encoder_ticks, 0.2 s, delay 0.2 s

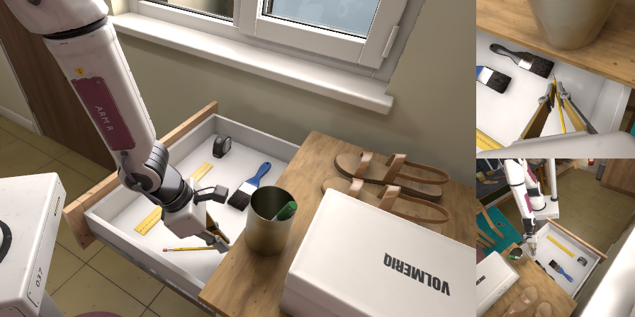R joints 1 31 137 14 -18 -6, 501 -32 51, 49 -9 -87, -18 -98 0, 6. Camera 398 -390 626, 24 72 -65, 96 -26 7
2063,2405,3603,2208,1839,1983,6

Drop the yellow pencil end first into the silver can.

1977,2263,3655,2567,1829,1714,0
